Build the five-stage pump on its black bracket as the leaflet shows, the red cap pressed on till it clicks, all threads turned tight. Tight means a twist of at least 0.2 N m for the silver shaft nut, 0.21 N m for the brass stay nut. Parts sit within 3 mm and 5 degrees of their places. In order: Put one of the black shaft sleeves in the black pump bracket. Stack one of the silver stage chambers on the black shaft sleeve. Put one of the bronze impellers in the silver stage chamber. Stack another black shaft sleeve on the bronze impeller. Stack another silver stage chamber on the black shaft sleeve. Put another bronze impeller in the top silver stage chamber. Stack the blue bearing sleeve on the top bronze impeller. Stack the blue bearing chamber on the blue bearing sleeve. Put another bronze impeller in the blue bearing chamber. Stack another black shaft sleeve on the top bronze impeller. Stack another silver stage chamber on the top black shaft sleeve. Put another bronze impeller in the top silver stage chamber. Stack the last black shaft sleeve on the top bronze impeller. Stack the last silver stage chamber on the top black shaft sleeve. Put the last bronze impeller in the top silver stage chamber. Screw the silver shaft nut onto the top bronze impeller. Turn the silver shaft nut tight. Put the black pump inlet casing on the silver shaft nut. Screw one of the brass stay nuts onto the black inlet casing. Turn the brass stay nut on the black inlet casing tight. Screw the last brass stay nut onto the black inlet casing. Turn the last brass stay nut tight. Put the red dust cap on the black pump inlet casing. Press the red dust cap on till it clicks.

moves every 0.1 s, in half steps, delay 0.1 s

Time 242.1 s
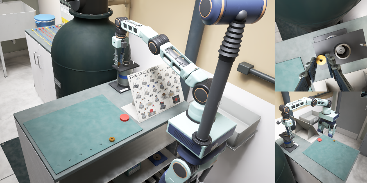C533 R482688626496600506578499563029e538621552

R500498500
hold
R500504500498500502500
R500510500
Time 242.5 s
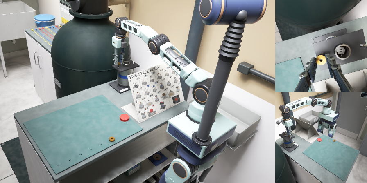C533 R482687626496600506578499563029e538621552

R500514502500500500500
R500514500
R500514500
R500512500
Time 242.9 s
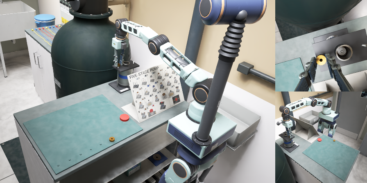C533 R482690626496600506578500563029e537621552

R500510500
R500504500
hold
hold
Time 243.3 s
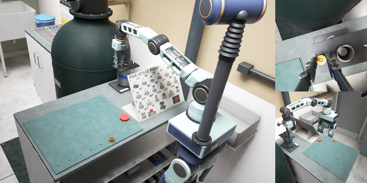C533 R482692626495600506578500563029e537621552

R500502500498544502505
R500502500496588506500
R500502500496602506500
R500502502496602506500
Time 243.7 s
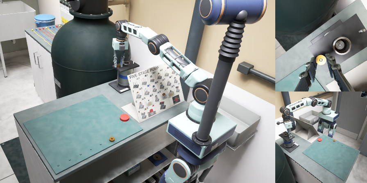C533 R482692626496600506599503516029e537621551

R500502502496602506500
R500502502496604506500
R502502502496604506500
R502502502495604508500
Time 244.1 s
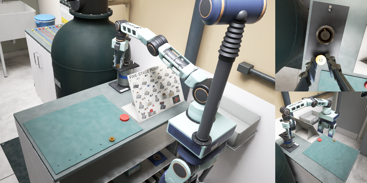C533 R481692626496600506581507441029e536623551

R502502502497602506500
R502502502496602506500
R502502500496604506500
R502502500496606506500
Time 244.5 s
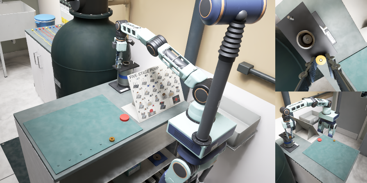C533 R481692626495600506515506401029e535622550

R502502500496602504500
R502502500496598504500e490510495
R502502500498560502500
R502502500498520500510
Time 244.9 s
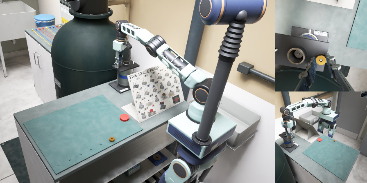C533 R481692627495600506453503412029e534623549

R502502500498504500508
R502500500500500500500
hold
R498498500502492500500
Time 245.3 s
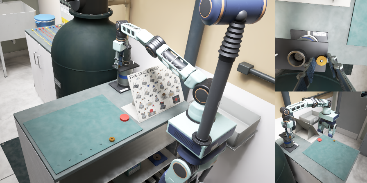C533 R482692626496600506451503413037e534623549

R500500500502452498500
R500500500503412494500
R500500500504394494500
R500502500504390494500
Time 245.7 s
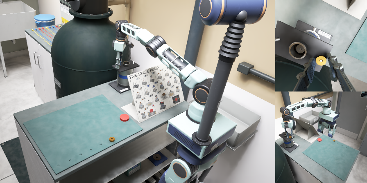C533 R482692627496600506504506400037e534623550

R498498500504390494500
R500500500504392494500
R500500500504390494500
R500500500504392494500
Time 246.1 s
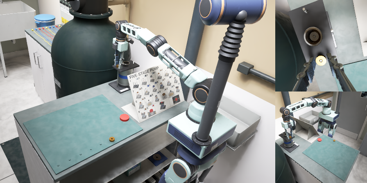C533 R482692626496600506577507436037e535622551

R500500500504390494500
R500500500504388494500
R500500500504390494500
R500500500504392494500
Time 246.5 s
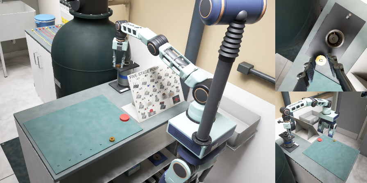C533 R482692626496600506599504515037e537622551

R500500500504390494500
R500500500504390494500
R500500500504392494500
R500500500504392494500
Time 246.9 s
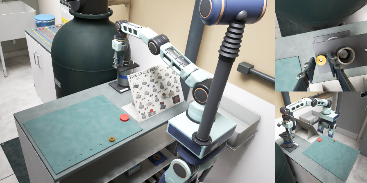C533 R482692626495600506555498583037e538621552

R500500500504392494500
R500500500504392494500
R500500500504390494500
R500500500504390494500
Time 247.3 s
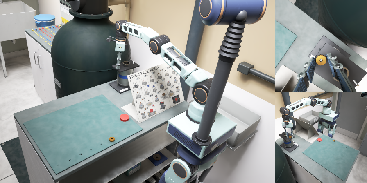C533 R482692626495600506475493597037e539621553

R500498500504392494500
R500500500504392494500e500496496
R500500500504390494500
R498500500504392494500
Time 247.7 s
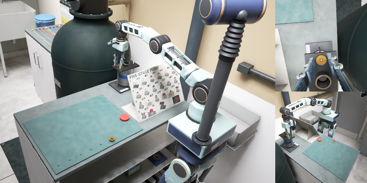C533 R482692626496600506411494546037e539621554

R500500500504390494500
R500500500504398494500
R500500500504438498500
R500500500502480500500
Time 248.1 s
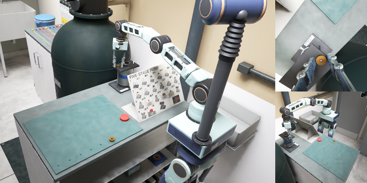C533 R482692626495600506402497480037e540621554

hold
R500502500500500500488
R500502500
hold
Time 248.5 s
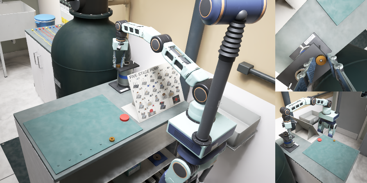C533 R482692626495600506403497478030e541620554

hold
hold
R500498500500500500494
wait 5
R500496500
hold
hold
R500496500498546502500
R500496500496594506500
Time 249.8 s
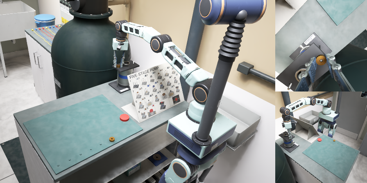C533 R482692627495600506402497482029e541620554

R500496500496610506500
R500498500496608506500
R500498500496608506500
R500498500495610508500
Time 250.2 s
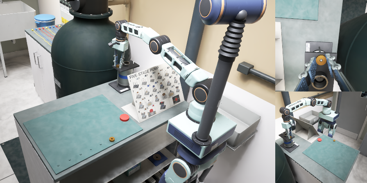C533 R482692627496600505427493568030e539622554

R500498500497608508500
R500498500497610506500
R500498500496610506500
R500498500496608506500
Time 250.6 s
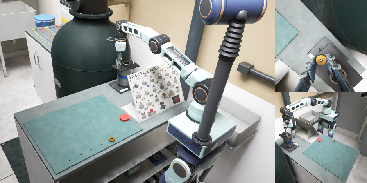C533 R482692626496600506502494600029e538621553

R500498500496610506500
R500498500496612506500
R500500500496610506500
R500500500496608506500
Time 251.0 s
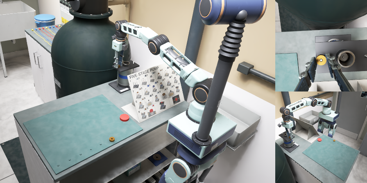C533 R482692626496600506576499565029e537622552

R500500500495608508500
R500500500495610508500
R500500500496610506500
R500500500496608506500
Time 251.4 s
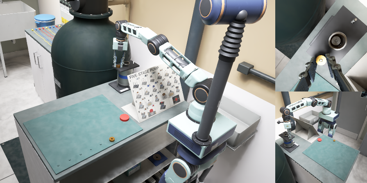C533 R482692627496600506599505488029e536622551

R500500500495610508500
R500500500495610508500
R500500500495608508500
R500500500496608506500
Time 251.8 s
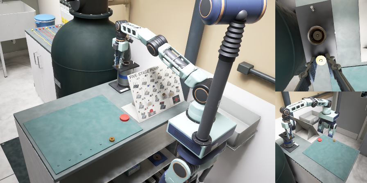C533 R482692626496600506557507418029e535622551

R500500500496610506500
R500500500496610506500
R500500500496608506500
R500500500496602506500e491504493
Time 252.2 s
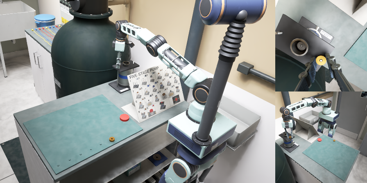C533 R482692626495600506477504403029e535623550

R500500500498564504500
R500500500500522500510
R500500500500502500508
hold
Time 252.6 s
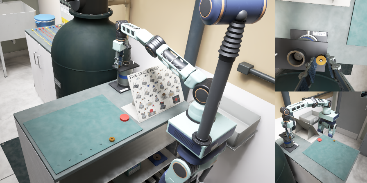C533 R481692626495600506451503413037e534623549

hold
R500500500500492498500
R500500500502454496500
R500502500504412496500
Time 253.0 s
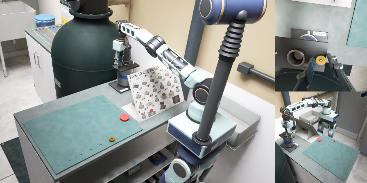C533 R481692626496600506465504406037e534623549

R500500500504396494500
R502500500504392494500
R500500500504390494500
R500498500504388494500
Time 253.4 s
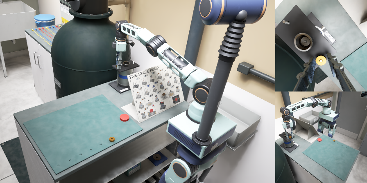C533 R482692627495600506545507411037e535622550

R500500500504390494500
R500502500504390494500
R500500500504390494500
R500500500504392494500
